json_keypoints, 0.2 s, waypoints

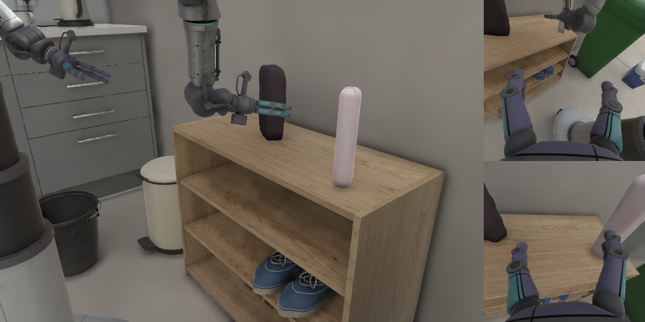R 294 -466 770, 53 -80 -28, -78 -59 20, 83, tips 0 -50 96, 8 49 97, -8 49 97. L 270 -71 845, -10 -90 -42, -98 2 18, 83, tips 0 50 96, 8 -49 97, -8 -49 97. Camera -496 -503 978, 91 13 -38, 13 -99 -2
{"right": {"points": [230.2, -370.3, 803.6, 334.2, -435.9, 759.5, 253.6, -496.8, 780.7], "thumb": [0.0, -49.9, 96.1], "index": [7.6, 49.1, 96.8], "middle": [-7.6, 49.1, 96.8]}, "left": {"points": [282.4, 37.1, 896.3, 219.7, -69.6, 854.8, 321.1, -72.2, 836.2], "thumb": [0.0, 50.0, 96.0], "index": [7.6, -49.4, 96.7], "middle": [-7.6, -49.4, 96.7]}}

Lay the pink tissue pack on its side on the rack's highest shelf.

{"right": {"points": [217.8, -400.2, 803.8, 290.7, -499.7, 760.8, 191.1, -524.1, 772.3], "thumb": [0.0, -49.8, 96.1], "index": [7.6, 49.0, 96.9], "middle": [-7.6, 49.0, 96.9]}, "left": {"points": [282.4, 37.3, 896.1, 219.6, -69.5, 854.6, 321.1, -72.1, 836.0]}}
